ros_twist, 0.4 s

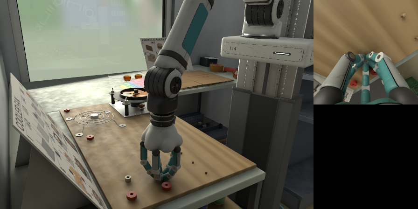R 663 51 847, 0 0 -100, 44 90 0, 10, tips 0 -13 146, 13 -4 146, 8 11 146, -8 10 146, -13 -4 146. Base. Camera 1072 445 1243, -66 -67 -33, -71 70 1

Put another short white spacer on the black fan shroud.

twist: {linear: {x: -0.014, y: -0.013, z: 0.014}, angular: {x: 0.00, y: 0.00, z: -0.03}}
gripper: {position: 0.000}
thumb: {thumb_x: 0.000, thumb_y: 0.000, thumb_z: 0.000}
index: {index_x: 0.000, index_y: 0.000, index_z: 0.000}
middle: {middle_x: 0.000, middle_y: 0.000, middle_z: 0.000}
ring: {ring_x: 0.000, ring_y: 0.000, ring_z: 0.000}
little: {little_x: 0.000, little_y: 0.000, little_z: 0.000}
cmd_vel: {linear: {x: 0.000, y: 0.000}, angular: {z: 0.000}}
